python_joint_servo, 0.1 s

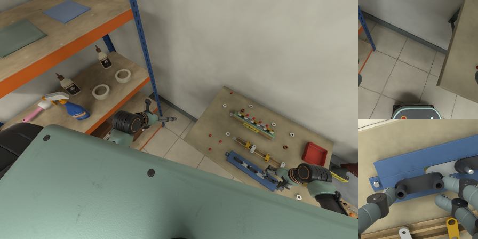R joints -24 44 100 42 -73 -52, 299 -435 924, 0 3 -100, 52 86 2, 45, tips 0 -32 145, 12 34 147, -12 27 146. L joints -28 4 138 12 -72 96, 393 203 1095, 60 -17 -78, -2 -98 20, 126, tips 0 75 145, 12 -74 147, -12 -74 147. Torso joints 945. Base. Camera 112 17 1687, 44 13 -89, 29 -96 0
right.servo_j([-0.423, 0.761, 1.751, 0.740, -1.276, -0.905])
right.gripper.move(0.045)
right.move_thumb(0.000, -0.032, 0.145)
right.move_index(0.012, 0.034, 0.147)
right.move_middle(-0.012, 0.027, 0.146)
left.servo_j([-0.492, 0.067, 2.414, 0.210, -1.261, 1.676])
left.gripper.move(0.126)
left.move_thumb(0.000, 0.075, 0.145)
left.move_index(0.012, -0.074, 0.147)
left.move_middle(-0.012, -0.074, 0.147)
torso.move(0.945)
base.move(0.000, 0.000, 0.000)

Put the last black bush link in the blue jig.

right.servo_j([-0.403, 0.720, 1.709, 0.711, -1.268, -0.940])
right.gripper.move(0.031)
right.move_thumb(0.000, -0.026, 0.144)
right.move_index(0.012, 0.026, 0.146)
